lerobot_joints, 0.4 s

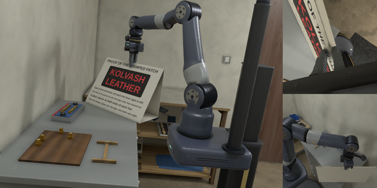R joints 49 26 69 1 85 -9, 379 -350 1203, 1 0 -100, -65 -76 0, 16. Torso joints 587. Base. Camera 377 1059 1379, -5 -97 -23, -99 2 11
{"j1.pos": 49.1, "j2.pos": 25.6, "j3.pos": 68.7, "j4.pos": 0.7, "j5.pos": 85.1, "j6.pos": -8.7, "grip.pos": 15, "t1.pos": 587.2, "forward.pos": 0.0, "left.pos": 0.0, "turn_left.pos": 0.0}

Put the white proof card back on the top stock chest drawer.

{"j1.pos": 46.3, "j2.pos": 24.9, "j3.pos": 67.8, "j4.pos": 0.4, "j5.pos": 86.7, "j6.pos": -5.8, "grip.pos": 1, "t1.pos": 587.2, "forward.pos": 0.0, "left.pos": -0.1, "turn_left.pos": 0.0}
